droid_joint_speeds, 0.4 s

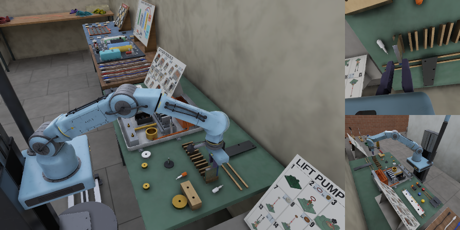R joints 27 56 -2 55 -22 82 -52, 657 -315 106, 0 1 -100, 0 100 1, 18. Torso joints 456. Base. Camera 284 -844 772, 30 77 -57, 92 -38 -3

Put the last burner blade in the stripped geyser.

[0.00, 0.01, 0.00, 0.00, 0.00, -0.01, 0.00, 0.75, 0.000, 0.000, 0.000, 0.000]
